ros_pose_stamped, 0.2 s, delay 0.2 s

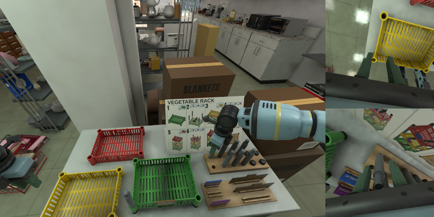R 479 -301 110, 0 0 -100, 69 -73 0, 40. L 379 397 194, -1 0 -100, -3 -100 0, 32. Base. Head -7 40. Camera 158 -11 655, 76 -10 -64, -13 -99 0
right_pose: {position: {x: 0.4793, y: -0.3008, z: 0.1097}, orientation: {x: -0.930, y: -0.369, z: 0.000, w: 0.002}}
right_gripper: {position: 0.0398}
left_pose: {position: {x: 0.3795, y: 0.3973, z: 0.1944}, orientation: {x: -1.000, y: 0.016, z: 0.005, w: 0.000}}
left_gripper: {position: 0.0318}
base: {forward: 0.0000, left: 0.0000, turn_left: 0.000}
head: {pan: -0.127, tilt: 0.697}

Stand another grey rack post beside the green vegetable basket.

right_pose: {position: {x: 0.4794, y: -0.3006, z: 0.1104}, orientation: {x: -0.930, y: -0.369, z: -0.004, w: 0.000}}
right_gripper: {position: 0.0000}
left_pose: {position: {x: 0.3794, y: 0.3974, z: 0.1943}, orientation: {x: -1.000, y: 0.016, z: 0.005, w: 0.000}}
